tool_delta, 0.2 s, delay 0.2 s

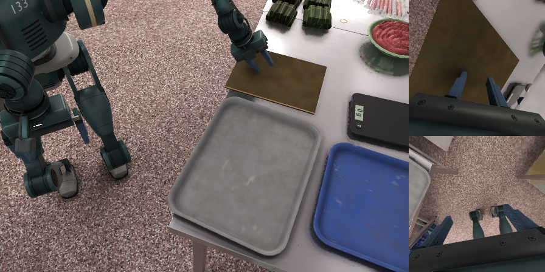R -295 596 376, 0 100 0, -91 0 -42, 110. L 213 800 840, 59 81 -3, 80 -59 -4, 42. Camera 833, 2 83 56, 100 -2 0

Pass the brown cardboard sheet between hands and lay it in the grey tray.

R500499500500500500500 L511473477502501501503
